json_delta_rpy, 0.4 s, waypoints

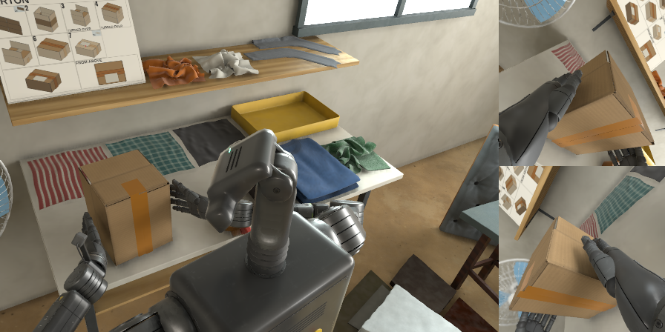R 491 -87 968, 35 93 -9, 90 -36 -25, 29, tips 55 104 74, 27 143 97, 4 153 103, -17 142 101, -40 123 85. L 494 55 968, 33 -94 -9, -91 -34 25, 30, tips 55 -104 74, 27 -144 97, 4 -153 102, -17 -145 97, -40 -124 84. Base. Camera -304 356 1805, 58 -55 -60, -63 -77 10

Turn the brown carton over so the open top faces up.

{"right": {"position": {"x": 24.5, "y": -3.6, "z": 28.1}, "rotation": {"roll": 0.1, "pitch": 25.2, "yaw": 0.1}, "thumb": {"thumb_x": -0.4, "thumb_y": -0.3, "thumb_z": 0.0}, "index": {"index_x": 0.4, "index_y": 0.7, "index_z": -0.3}, "middle": {"middle_x": 0.0, "middle_y": 0.4, "middle_z": -0.1}, "ring": {"ring_x": 0.0, "ring_y": 2.5, "ring_z": -3.6}, "little": {"little_x": 0.0, "little_y": 0.1, "little_z": 0.1}}, "left": {"position": {"x": 22.4, "y": 2.3, "z": 27.0}, "rotation": {"roll": 0.1, "pitch": 25.1, "yaw": -0.4}, "thumb": {"thumb_x": 0.0, "thumb_y": 0.0, "thumb_z": 0.1}, "index": {"index_x": 0.5, "index_y": 0.4, "index_z": 0.5}, "middle": {"middle_x": -0.1, "middle_y": -0.6, "middle_z": -0.4}, "ring": {"ring_x": 0.0, "ring_y": 0.7, "ring_z": -0.1}, "little": {"little_x": 0.0, "little_y": -0.1, "little_z": 0.1}}, "base": {"forward": 0.0, "left": -0.1, "turn_left": 0.0}}
